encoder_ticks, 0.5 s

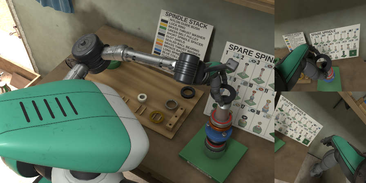R joints 105 75 -50 96 -96 100 -163, 466 -407 404, 2 0 -100, 100 3 2, 96, tips 15 -12 123, 21 106 124, 4 106 125, -13 107 122, -28 104 102. L joints 112 11 -74 99 62 -97 111, 485 -119 332, 16 -39 -91, -94 -35 -1, 45, tips 15 -6 125, 15 -87 125, 6 -45 63, -10 -43 56, -22 -42 51. Torso joints 228. Base. Camera -149 -341 1050, 51 44 -74, 61 -79 -5
3246,2900,1483,3145,959,3191,192,96,15,-12,123,21,106,124,4,106,125,-13,107,122,-28,104,102,3318,2172,1210,3170,2754,945,3315,45,15,-6,125,15,-87,125,6,-45,63,-10,-43,56,-22,-42,51,228,0,0,2048

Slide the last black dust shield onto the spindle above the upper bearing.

3246,2900,1483,3145,960,3191,191,96,15,-12,123,21,106,124,4,106,125,-13,107,122,-28,104,102,3304,2160,1199,3168,2733,960,3328,29,15,-22,123,15,-73,124,6,-45,63,-10,-44,56,-21,-41,51,228,0,0,2048
